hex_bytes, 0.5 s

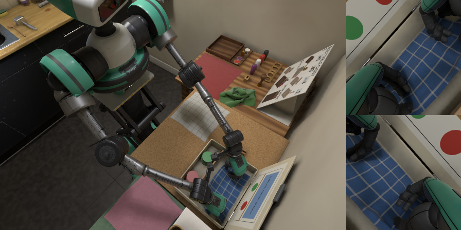R 110 902 136, -16 98 13, 90 20 -39, 17, tips 15 31 124, 24 63 125, 6 62 125, -10 41 66, -22 39 59. L 205 902 262, -16 98 14, -54 -20 82, 16, tips 15 -31 125, 24 -62 126, 6 -62 125, -10 -41 66, -21 -39 60. Base. Camera 926, -6 84 55, 100 7 0

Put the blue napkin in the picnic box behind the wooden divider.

84F6DA71A6FC7C086E9257FF7818007FF8777FB7FF8747F680080080080080080080A8ED7109037B177C9238008957F67F37847FE7FF7997EB800800800800800800800800800
